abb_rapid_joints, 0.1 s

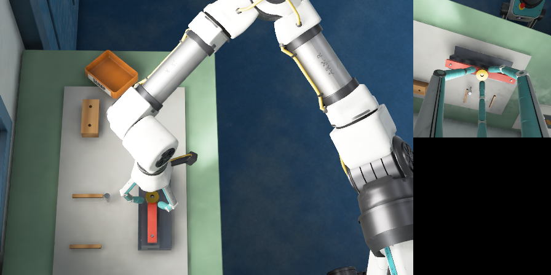R joints -35 122 29 109 -72 68 147, 470 -311 96, 0 0 -100, 39 92 0, 37, tips 0 -25 200, 21 12 199, -22 12 200. Torso joints 280. Base. Camera 540 180 1544, -13 -39 -91, -98 18 7
MoveAbsJ [-34.9,121.7,28.6,109.0,-71.8,67.9,147.0], vmax, fine, tool0;
g_MoveTo 36.9;
Set_thumb [0.0,-25.0,199.9];
Set_index [21.4,11.9,199.1];
Set_middle [-21.6,12.5,199.6];
Set_torso [280.3];
Set_base [0.0,0.0,0.0];

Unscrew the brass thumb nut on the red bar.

g_MoveTo 35.7;
Set_thumb [0.0,-23.0,199.9];
Set_index [20.5,11.5,199.7];
Set_middle [-20.1,11.4,199.7];
Set_base [0.0,0.2,0.0];
